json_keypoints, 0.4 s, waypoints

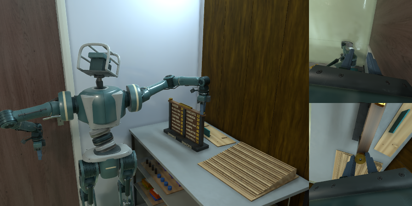R -111 -638 277, -1 0 -100, 69 -72 0, 27. L 168 412 6, 1 1 -100, 100 -1 1, 36. Base. Camera -1613 217 918, 90 -31 -32, -33 -94 -1
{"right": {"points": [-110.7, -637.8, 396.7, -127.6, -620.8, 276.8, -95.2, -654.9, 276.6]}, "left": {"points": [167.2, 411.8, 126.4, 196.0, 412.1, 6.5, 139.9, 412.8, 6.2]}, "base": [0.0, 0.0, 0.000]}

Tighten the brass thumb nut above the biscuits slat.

{"right": {"points": [-110.7, -637.8, 395.8, -131.9, -618.1, 275.9, -90.8, -657.8, 275.7]}, "left": {"points": [167.5, 411.5, 126.5, 196.2, 411.9, 6.7, 140.1, 412.5, 6.4]}, "base": [0.0, 0.1, 0.000]}
